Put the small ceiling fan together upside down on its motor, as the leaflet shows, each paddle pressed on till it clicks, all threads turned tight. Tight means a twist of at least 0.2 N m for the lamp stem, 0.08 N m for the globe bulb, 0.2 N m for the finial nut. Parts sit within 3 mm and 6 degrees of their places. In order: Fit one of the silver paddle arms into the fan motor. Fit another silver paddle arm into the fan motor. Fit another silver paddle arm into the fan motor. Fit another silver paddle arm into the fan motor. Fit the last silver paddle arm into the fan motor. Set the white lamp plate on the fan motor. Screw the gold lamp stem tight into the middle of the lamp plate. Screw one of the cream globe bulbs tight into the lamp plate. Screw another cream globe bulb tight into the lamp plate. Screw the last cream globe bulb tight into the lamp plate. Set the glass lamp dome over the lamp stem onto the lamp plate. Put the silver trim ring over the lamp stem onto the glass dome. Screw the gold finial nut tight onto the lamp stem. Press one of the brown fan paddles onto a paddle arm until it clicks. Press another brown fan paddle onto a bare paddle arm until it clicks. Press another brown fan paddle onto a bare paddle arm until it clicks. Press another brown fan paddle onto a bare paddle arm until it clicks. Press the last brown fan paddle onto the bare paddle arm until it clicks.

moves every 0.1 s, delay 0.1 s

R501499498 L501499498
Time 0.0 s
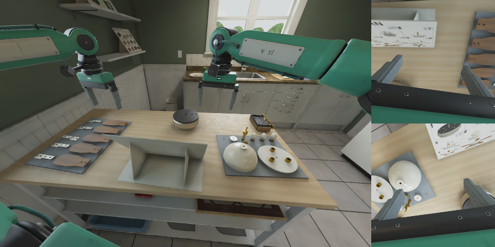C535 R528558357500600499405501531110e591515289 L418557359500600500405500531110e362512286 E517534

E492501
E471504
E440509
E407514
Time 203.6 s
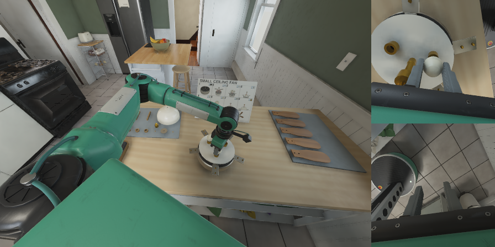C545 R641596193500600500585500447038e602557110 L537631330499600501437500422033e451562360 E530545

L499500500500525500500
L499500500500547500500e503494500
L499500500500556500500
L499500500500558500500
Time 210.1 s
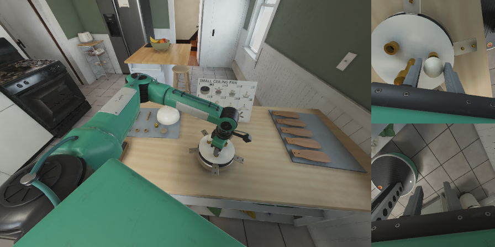C545 R641596193500600500585500447038e602557110 L538632330500600501439501421037e451562360 E530545

hold
L498500501500514500500
L498500501500537500500
L498500500500553500500e502495500
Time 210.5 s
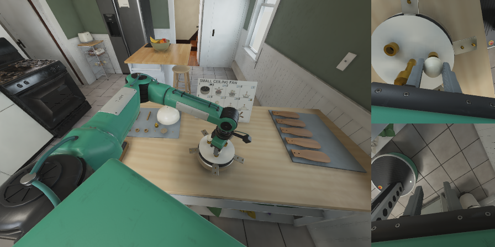C545 R641596193500600500585500447038e602557110 L538632330500600501432501426033e451562360 E530545

L498500500500558500500
L498500500500559500500
L498500501500559500500e502495500
L498500501501559500500
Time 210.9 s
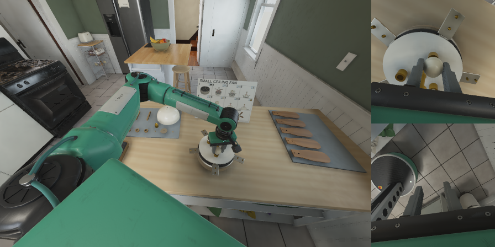C545 R641596193500600500585500447038e602557110 L537632329500600501400500501033e451561360 E530545

L498500500501558500500
L498500501501559500500e503494500
L499500500500559500500
L499500500501559500500
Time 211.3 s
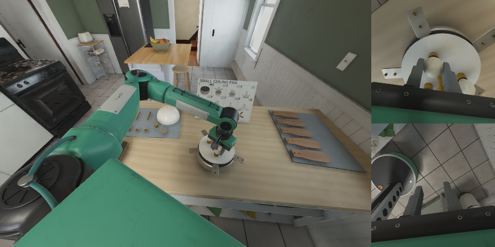C545 R641596193500600500585500447038e602557110 L537632330500600501447499585033e452558361 E530545

L498500500501559500500e503496500
L498500500500558500500
L499500500501558500500
L499500500501558500500e503494500
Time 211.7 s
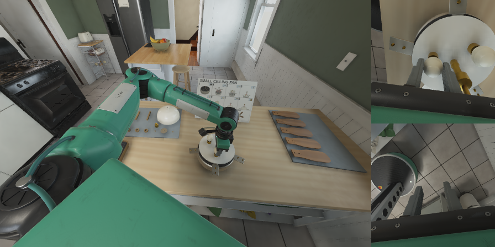C545 R641596193500600500585500447038e602557110 L537632330500600500523500597033e452557360 E530545

L499500500500558500500
L499500500501558500500
L498500500501559500500e501497500
L498500500500559500500
